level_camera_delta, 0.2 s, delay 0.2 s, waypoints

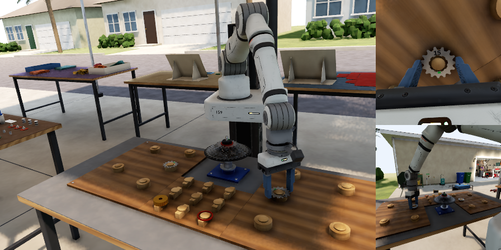R 223 487 793, 1 100 0, -94 1 -34, 63. Base. Camera 514, -3 32 95, 100 9 0

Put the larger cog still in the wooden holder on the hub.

R500490500500501500490 B500500500
